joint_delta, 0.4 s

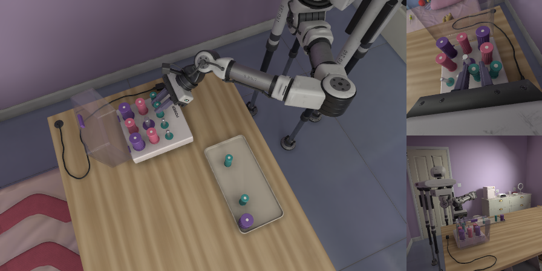R joints -53 102 87 122 124 56 -65, 806 -122 107, 74 -27 -61, -34 -94 -1, 22. Torso joints 553. Base. Camera 1021 330 959, -27 -29 -92, -73 68 0

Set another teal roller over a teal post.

R501493508501512499496511 B500500500
